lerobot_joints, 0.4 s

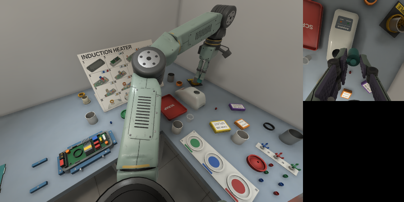R joints 15 115 89 57 69 104 76, 651 -449 161, 1 -1 -100, 48 -88 1, 24. Torso joints 583. Base. Camera 234 -27 467, 69 -24 -68, -32 -95 0
{"j1.pos": 15.5, "j2.pos": 115.3, "j3.pos": 88.9, "j4.pos": 57.1, "j5.pos": 69.5, "j6.pos": 103.8, "j7.pos": 76.2, "grip.pos": 20, "t1.pos": 582.8, "forward.pos": 0.0, "left.pos": 0.0, "turn_left.pos": 0.0}

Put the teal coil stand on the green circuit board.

{"j1.pos": -7.2, "j2.pos": 116.6, "j3.pos": 79.1, "j4.pos": 84.0, "j5.pos": 63.6, "j6.pos": 102.4, "j7.pos": 57.3, "grip.pos": 18, "t1.pos": 583.6, "forward.pos": -0.1, "left.pos": -0.1, "turn_left.pos": 0.0}
